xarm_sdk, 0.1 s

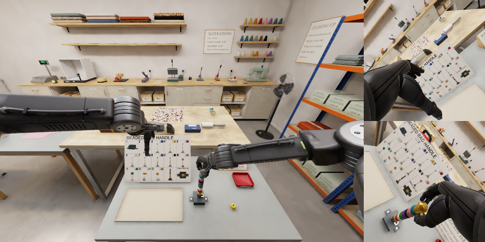R 505 -107 250, -3 -1 -100, 93 36 -3, 32, tips 13 17 104, 20 62 105, 6 62 105, -9 34 55, -18 32 50. L 501 111 425, 0 0 -100, -100 0 0, 81, tips 13 10 103, 18 -89 104, 3 -90 105, -11 -90 102, -24 -88 86. Base. Camera 144 -4 735, 86 -2 -51, -2 -100 0
right.set_servo_cartesian([504.7, -107.3, 250.1, -178.4, -0.1, 111.1])
right.set_gripper_position(340)
right.move_thumb(12.6, 17.1, 104.4)
right.move_index(20.3, 61.9, 105.3)
right.move_middle(5.8, 62.0, 104.9)
right.move_ring(-8.5, 34.0, 55.1)
right.move_little(-18.2, 32.4, 50.0)
left.set_servo_cartesian([501.5, 111.3, 424.6, 179.9, 0.1, -90.0])
left.set_gripper_position(850)
left.move_thumb(12.7, 10.4, 103.3)
left.move_index(17.7, -89.1, 104.2)
left.move_middle(3.4, -89.6, 105.2)
left.move_ring(-10.5, -90.1, 102.1)
left.move_little(-23.6, -87.9, 85.7)
base.move(0.0, 0.0, 0.0)

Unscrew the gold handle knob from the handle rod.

right.set_servo_cartesian([507.2, -106.8, 252.4, -179.8, 0.0, 75.1])
right.set_gripper_position(344)
right.move_thumb(11.8, 16.7, 104.3)
right.move_index(20.4, 62.4, 105.4)
right.move_middle(5.8, 61.7, 104.8)
right.move_ring(-8.5, 34.1, 54.6)
right.move_little(-17.8, 32.4, 49.5)
left.set_servo_cartesian([501.6, 112.1, 424.4, 179.9, 0.0, -89.9])
base.move(0.2, 0.0, 0.0)
